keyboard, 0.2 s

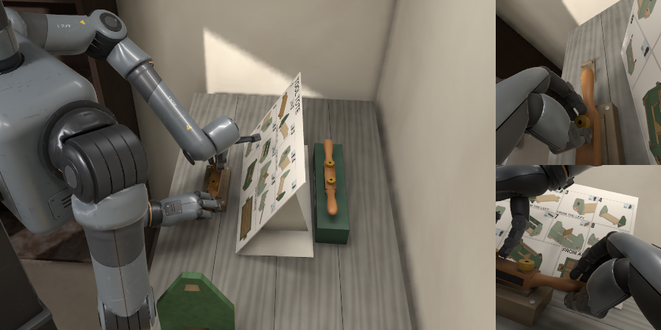R -100 998 895, 53 72 45, 83 -55 -8, 21, tips 17 28 124, 25 63 125, 6 66 125, -13 41 65. L -80 984 1044, -1 100 0, 34 1 -94, 20, tips 17 -28 123, 25 -65 124, 6 -64 124, -13 -41 67. Base. Camera 1063, 0 69 73, 100 0 0

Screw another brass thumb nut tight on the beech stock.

R> x2 L> e4 x7 thumb 1 -3 -1 index 0 1 0 middle 0 1 0
